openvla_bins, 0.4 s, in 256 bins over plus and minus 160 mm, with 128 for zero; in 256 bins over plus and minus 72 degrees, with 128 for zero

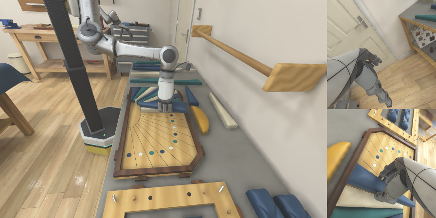R 22 -16 666, 1 49 87, -15 86 -48, 34, tips 14 23 134, 25 74 136, 7 74 136, -11 74 131. L -423 -799 1538, -5 79 61, -98 7 -17, 104, tips 9 10 133, 25 -112 135, 6 -113 135, -11 -113 131. Base. Camera 1296, 5 -79 -61

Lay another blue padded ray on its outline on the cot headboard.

126 141 137 127 127 126 47 127 121 130 129 132 129 128 130 128 128 128 128 128 128 128 128 128 128 255 128 128 128 128 128 128 128 128 128 128 128 128 128 128 128
